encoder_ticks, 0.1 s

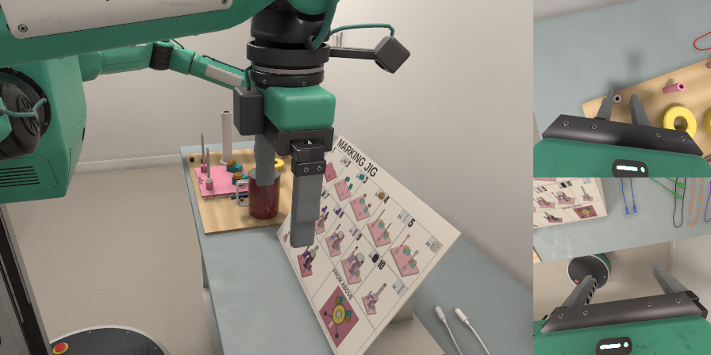R joints 11 112 2 105 115 -97 14, 425 -548 385, 0 0 -100, 0 -100 0, 110. L joints 86 51 -106 69 105 -38 -18, 777 404 71, 48 -28 -83, -49 -87 0, 30. Torso joints 651. Base. Camera 313 -871 579, 26 86 -44, 96 -27 2
2174,3324,2066,3238,3352,949,2210,110,3028,2630,836,2838,3247,1611,1841,30,651,0,0,2048

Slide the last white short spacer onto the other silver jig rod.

2175,3323,2065,3239,3351,950,2210,110,3001,2627,852,2803,3296,1639,1770,30,652,0,0,2048
